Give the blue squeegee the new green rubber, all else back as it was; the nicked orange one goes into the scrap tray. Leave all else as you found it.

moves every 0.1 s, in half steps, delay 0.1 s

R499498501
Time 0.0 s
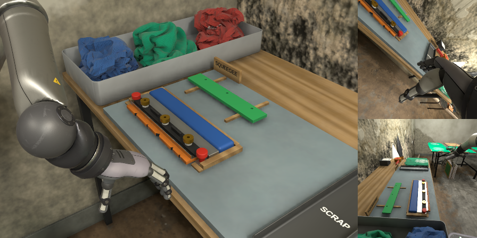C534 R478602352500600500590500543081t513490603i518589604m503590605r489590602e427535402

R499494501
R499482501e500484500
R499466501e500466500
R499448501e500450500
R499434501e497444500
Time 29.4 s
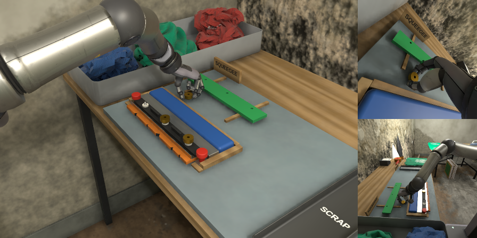C534 R504631481500600500597500525021t513522604i520555605m505555605r492536547e472549409

Rt500496500i500504500m500504500
Rt500496500i500505500m500506500r500499504
Rt500496500i500504500
Rr500499505
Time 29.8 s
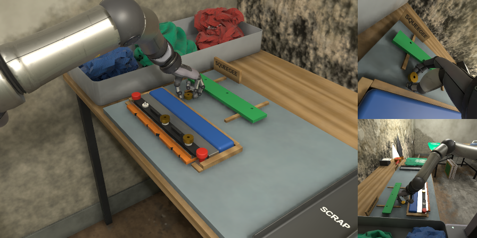C534 R504631481500600500597500525029t513518604i520560605m506560605r492535548e472549409

Rr500500505
Rr500500504
Rt499500500
hold
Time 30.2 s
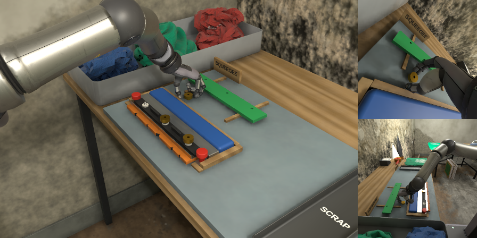C534 R504631481500600500597500525035t513516604i520563605m506563605r492534554e472549409

R499494499
R497486500
R497474500
R497462500
R486452497501498496500
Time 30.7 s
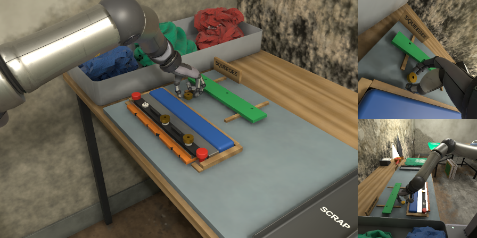C534 R504629481500600500597500525035t512516604i520563605m506563605r492534555e472548409

R467446494503494491500
R440452490505486486500
R413468486508478480500
R392486483511474477500
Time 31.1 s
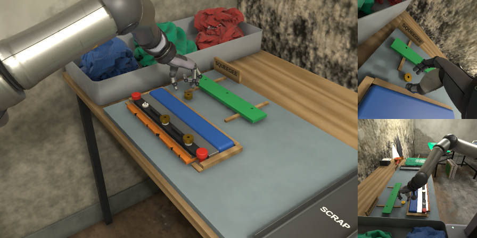C534 R500622480503600502596496528035t512516604i520563605m506563605r492534555e471541406

R382496481512470476500
R382498481512470476500e479470508
R385500481511470474500e478480515
R396502484509474479500
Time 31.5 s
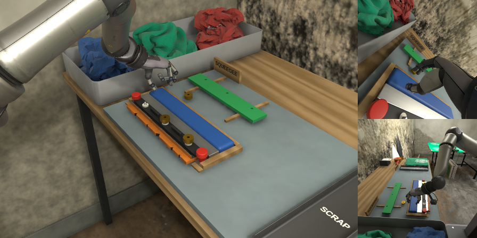C534 R483620477516598509589481542035t512516604i520563605m506563605r492534555e468533406

R411506486509478481500
R435510490507484487500
R459514494
R479514496501496496500
